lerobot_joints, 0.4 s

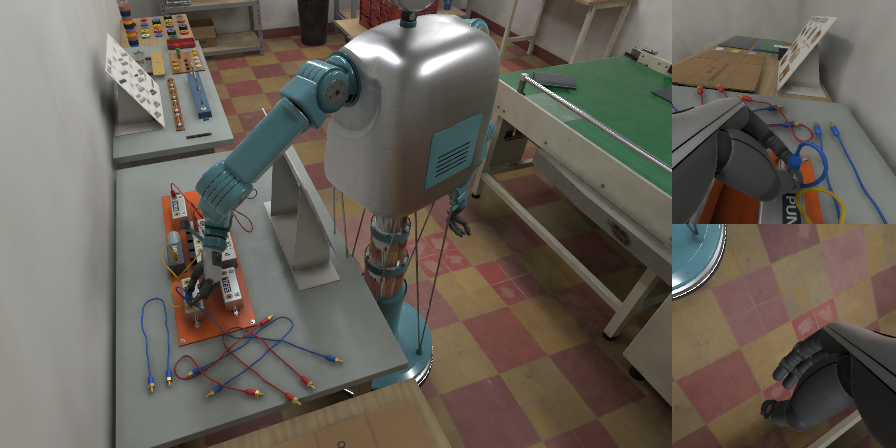R joints -14 15 -1 33 0 -23 1, -22 -415 603, -68 -22 -70, 73 -11 -67, 25, tips 15 27 124, 21 67 125, 4 67 126. L joints -4 63 -46 84 -145 96 46, 99 619 876, 0 75 -66, 100 -1 -1, 2, tips 14 -34 124, 16 -58 125, 7 -45 63. Torso joints 470. Base. Camera -698 800 1795, 57 -48 -67, -63 -78 2
{"right_j1.pos": -14.1, "right_j2.pos": 14.6, "right_j3.pos": -1.5, "right_j4.pos": 33.1, "right_j5.pos": 0.2, "right_j6.pos": -23.4, "right_j7.pos": 1.1, "right_grip.pos": 26, "right_thumb_x.pos": 15.1, "right_thumb_y.pos": 26.8, "right_thumb_z.pos": 124.1, "right_index_x.pos": 21.1, "right_index_y.pos": 66.5, "right_index_z.pos": 125.2, "right_middle_x.pos": 4.2, "right_middle_y.pos": 67.2, "right_middle_z.pos": 125.6, "left_j1.pos": -3.9, "left_j2.pos": 63.0, "left_j3.pos": -46.4, "left_j4.pos": 83.7, "left_j5.pos": -145.5, "left_j6.pos": 96.5, "left_j7.pos": 45.5, "left_grip.pos": 2, "left_thumb_x.pos": 14.2, "left_thumb_y.pos": -34.5, "left_thumb_z.pos": 123.8, "left_index_x.pos": 16.2, "left_index_y.pos": -58.3, "left_index_z.pos": 125.3, "left_middle_x.pos": 6.5, "left_middle_y.pos": -45.0, "left_middle_z.pos": 62.6, "t1.pos": 469.6, "forward.pos": 0.0, "left.pos": 0.0, "turn_left.pos": 0.0}

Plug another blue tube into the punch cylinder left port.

{"right_j1.pos": -14.2, "right_j2.pos": 14.6, "right_j3.pos": -1.4, "right_j4.pos": 33.4, "right_j5.pos": 0.1, "right_j6.pos": -23.6, "right_j7.pos": 1.2, "right_grip.pos": 26, "right_thumb_x.pos": 15.2, "right_thumb_y.pos": 26.7, "right_thumb_z.pos": 124.2, "right_index_x.pos": 21.0, "right_index_y.pos": 66.7, "right_index_z.pos": 125.3, "right_middle_x.pos": 4.2, "right_middle_y.pos": 67.4, "right_middle_z.pos": 125.0, "left_j1.pos": -3.3, "left_j2.pos": 62.0, "left_j3.pos": -46.7, "left_j4.pos": 82.0, "left_j5.pos": -146.0, "left_j6.pos": 95.7, "left_j7.pos": 45.0, "left_grip.pos": 0, "left_thumb_x.pos": 17.2, "left_thumb_y.pos": -47.6, "left_thumb_z.pos": 119.9, "left_index_x.pos": 18.2, "left_index_y.pos": -46.3, "left_index_z.pos": 121.2, "left_middle_x.pos": 6.5, "left_middle_y.pos": -45.1, "left_middle_z.pos": 63.0, "t1.pos": 469.5, "forward.pos": 0.0, "left.pos": 0.0, "turn_left.pos": 0.0}
